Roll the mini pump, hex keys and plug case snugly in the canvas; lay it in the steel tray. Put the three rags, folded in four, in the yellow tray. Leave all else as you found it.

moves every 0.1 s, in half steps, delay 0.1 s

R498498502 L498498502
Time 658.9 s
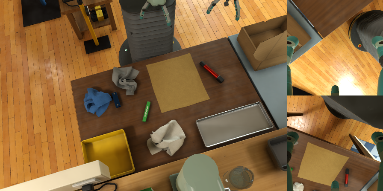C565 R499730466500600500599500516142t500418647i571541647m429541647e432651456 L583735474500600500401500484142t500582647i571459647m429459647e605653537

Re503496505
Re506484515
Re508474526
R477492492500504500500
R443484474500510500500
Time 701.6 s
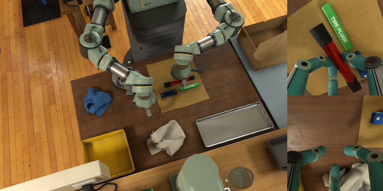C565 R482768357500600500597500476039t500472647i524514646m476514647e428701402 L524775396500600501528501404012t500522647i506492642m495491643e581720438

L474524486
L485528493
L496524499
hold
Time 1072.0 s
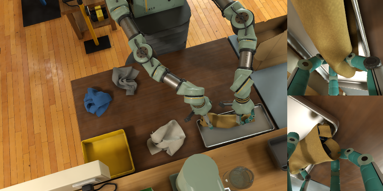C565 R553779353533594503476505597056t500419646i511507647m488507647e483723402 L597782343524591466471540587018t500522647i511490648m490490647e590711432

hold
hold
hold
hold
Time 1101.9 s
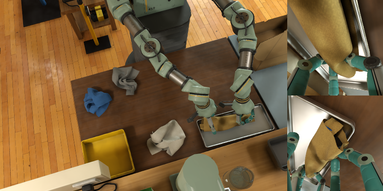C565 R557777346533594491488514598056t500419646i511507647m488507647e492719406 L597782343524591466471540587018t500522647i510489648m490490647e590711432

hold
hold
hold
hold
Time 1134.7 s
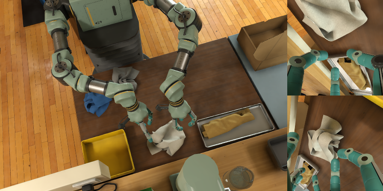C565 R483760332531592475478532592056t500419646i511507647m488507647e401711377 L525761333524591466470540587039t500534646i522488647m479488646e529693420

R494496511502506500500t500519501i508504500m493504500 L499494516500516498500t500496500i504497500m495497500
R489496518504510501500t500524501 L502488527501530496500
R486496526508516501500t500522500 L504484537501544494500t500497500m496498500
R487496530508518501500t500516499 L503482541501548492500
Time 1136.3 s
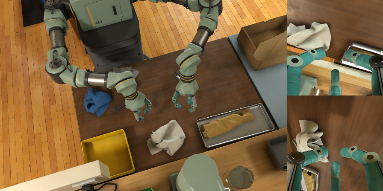C565 R477760346520596481508518598027t500477647i518510646m482510646e397705377 L528755353501590456554536576043t500530646i526485647m474485646e554694443

R487496530508518501500 L503484541503552492500e521506532
R485496530508518501500 L505484541501550492500
R487496530508518501500 L503484541501550492500
R487496530510518502500 L505484541501550492500
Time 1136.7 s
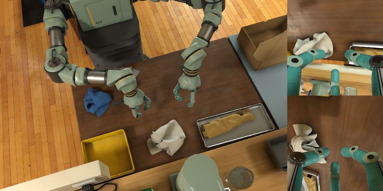C565 R475760351518597483518514597027t500478647i519511646m481511647e396703377 L529753359493591459574533559043t500530646i526485647m474485646e558695449

R487496528510518504500 L504484539501552494500
R487498530510518504500 L506484539501552492500
R487498528508518503500 L504484539501552492500
R487498530508518501500 L503484541499550492500
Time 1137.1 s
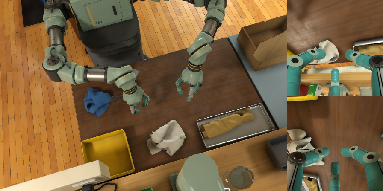C565 R474760355515598486527509596027t500478647i519511646m481511647e395701377 L530751365485591462588529536044t500530646i526485647m474485646e561697454

R485500532508520501500 L500486547491546492500
R484506536508522503500 L499488553481540493500
R483510540508524503500 L496492558475538494500
R483512542507526505500 L496494560470536495500
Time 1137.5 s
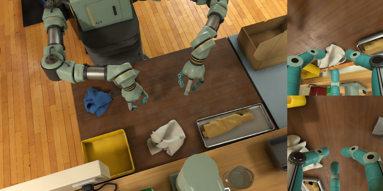C565 R472760360512599489537506593027t500478647i519511646m481511647e394699377 L530749372480590462596527512044t500530646i526485647m474485646e564699460

R483514542507526505500 L496494560468536495500
R483512540507526505500 L496494558466534496500
R483514540507526505500 L494494558466534494500
R483514540508526503500 L494494558466534496500
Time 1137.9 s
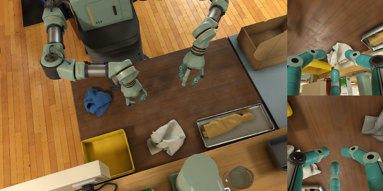C565 R469763366508599491550504587027t500478647i519511646m481511647e394697377 L530749381474583451596525490044t500530646i526485647m474485646e570704473

R483514542510526504500 L494494560466536494500
R483514542510526504500 L496496560466536494500
R483512540507526505500 L496494560466536494500
R483514540507526505500 L496494558466536496500
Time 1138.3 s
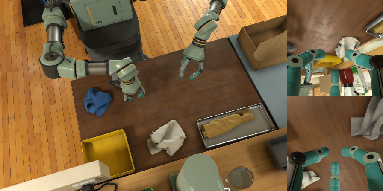C565 R467765372505600494561501579027t500478647i519511646m481511647e394696377 L529748389466575443593518468044t500530646i526485647m474485646e572709488

R483514540507524505500 L496494558468536497500
R483514542507524505500 L496496558468536497500
R483514540507526505500 L494496558466536494500
R484512538507524505500 L495496554468534495500
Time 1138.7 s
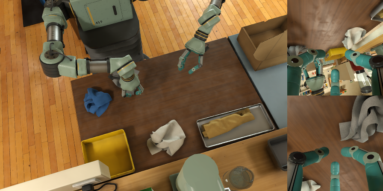C565 R465768378502600497571501570027t500478647i519511646m481511647e394694378 L529747398456565438585509448044t500530646i526485647m474485646e573712501

R487508528506518503500 L495494540476524496500
hold
hold
R495498503500502500500 L497498504
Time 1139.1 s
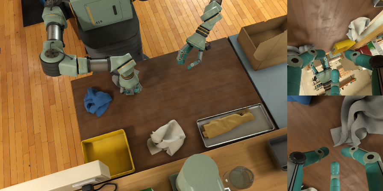C565 R463769382500600500577500563027t500478647i519511646m481511647e395693378 L528747404449558437578501438044t500530646i526485647m474485646e571713510

R498498502 L498498502498502500500
hold
hold
L498496502500500500500
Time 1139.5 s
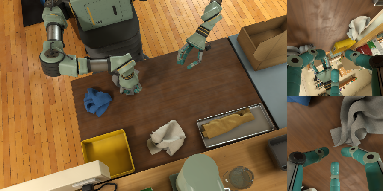C565 R463769383500600500578500563027t500478647i519511646m481511647e395693378 L528747404448558437578500437044t500530646i526485647m474485646e571713511

hold
hold
R498498500
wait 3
Rt500489500i494496501m506497501
Rt500488500
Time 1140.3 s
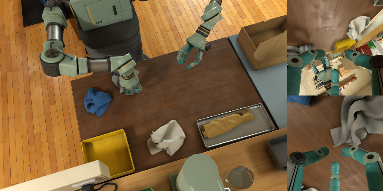C565 R463769382500600500578500563027t500478647i519511646m481511647e395693378 L528747404448558437578500437044t500530646i526485647m474485646e571713511

R498498502t500488500i494496501m507496500
Rt500492500i495497499m506497499
hold
hold
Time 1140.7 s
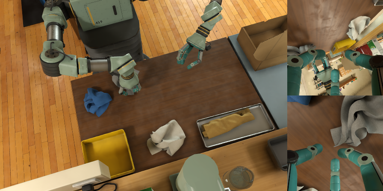C565 R463769382500600500578500563026t500463647i512507647m489507647e395693378 L528747404448558437578500437044t500530646i526485647m474485646e571713511

hold
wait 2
R499510504500510500500
R503520507500520500500
R507530509500528500500
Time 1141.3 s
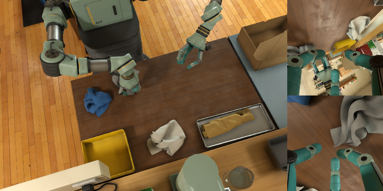C565 R463770382500600500579500561025t500462647i511506646m490506647e395693378 L528747404448558437578500437044t500530646i526485647m474485646e571713511

R507534509500532500500
R506536511500532500500
R506536511500530500500
R505532509500522500500
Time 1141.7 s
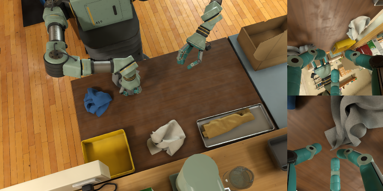C565 R465776384499600500588500548025t500462647i511506646m490506647e397695378 L528747404448558437578500437044t500530646i526485647m474485646e571713511

R501526506
R497520504
R495520503
R495520503
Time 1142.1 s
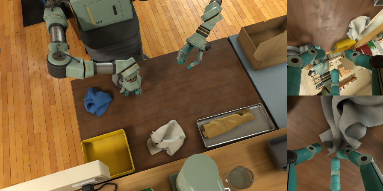C565 R465780385499600500591501541025t500462647i511506646m490506647e399698378 L528747404448558437578500437044t500530646i526485647m474485646e571713511

R495518503
R497512504
hold
hold
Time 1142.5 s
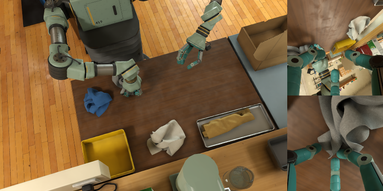C565 R465783385499600500591500541025t500462647i511506646m490506647e399700378 L528747404448558437578500437044t500530646i526485647m474485646e571713511

hold
hold
Rt500510502i492495496m508495496
Rt500512501
Rt500513500i493496497
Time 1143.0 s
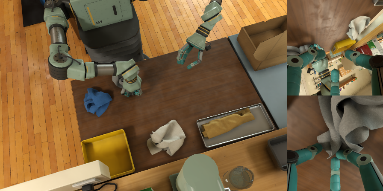C565 R465783385499600500591500541017t500467648i508504645m493504645e399700378 L528747404448558437578500437044t500530646i526485647m474485646e571713511

Rt500516497
Rt500516496
Rt500515496
Rt500514495
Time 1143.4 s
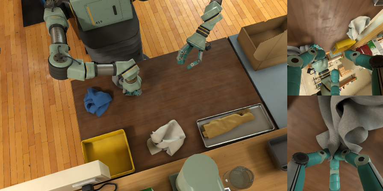C565 R465783385499600500591500541002t500486645i506502645m494502645e399700378 L528747404448558437578500437044t500530646i526485647m474485646e571713511

Rt500514495
Rt500515494
Rt500515494
hold
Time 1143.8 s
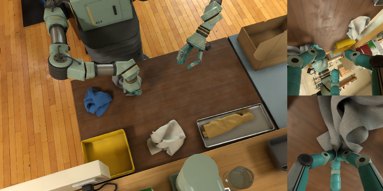C565 R465783385499600500591500541000t500491645i506505645m495505645e399700378 L528747404448558437578500437044t500530646i526485647m474485646e571713511

hold
hold
hold
hold
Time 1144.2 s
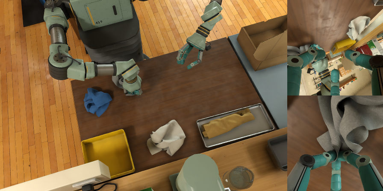C565 R465783385499600500591500541000t500493646i506507645m495506645e399700378 L528747404448558437578500437044t500530646i526485647m474485646e571713511

hold
hold
hold
hold
hold
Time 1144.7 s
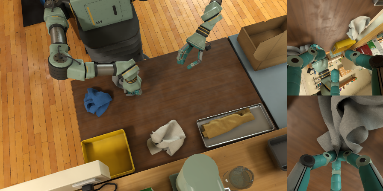C565 R465783385499600500591500541000t500493645i506507646m494506645e399700378 L528747404448558437578500437044t500530646i526485647m474485646e571713511

hold
hold
hold
hold
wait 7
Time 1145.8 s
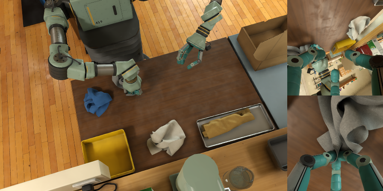C565 R465783385499600500591500541000t500493645i506507646m494506645e399700378 L528747404448558437578500437044t500530646i526485647m474485646e571713511

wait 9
R498496502
R498486502
R498476502
R497466504
